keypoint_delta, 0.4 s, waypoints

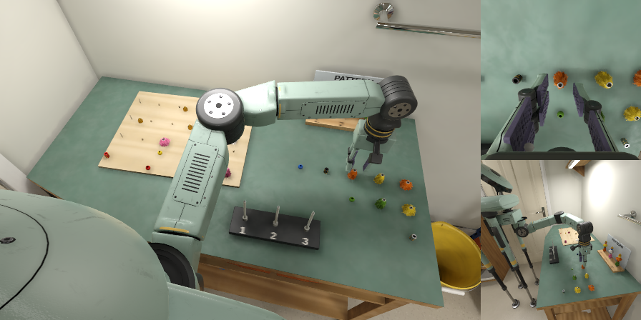R 311 673 453, 0 100 1, 97 0 -22, 34. Base. Camera 738, -2 82 57, 100 2 0

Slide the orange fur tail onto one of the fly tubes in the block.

R500532500500500499500501499
